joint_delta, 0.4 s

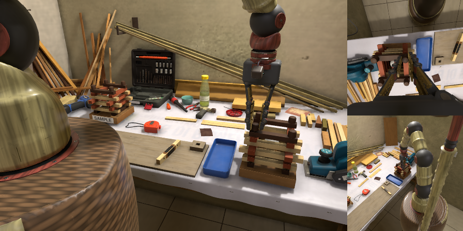R joints 57 22 34 87 -1 37 -36, 341 -487 190, 0 0 -100, 36 93 -1, 20. Torso joints 415. Base. Camera -325 -288 503, 92 6 -40, 5 -100 -3

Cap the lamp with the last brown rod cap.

R500503501499500497500480 B500500500
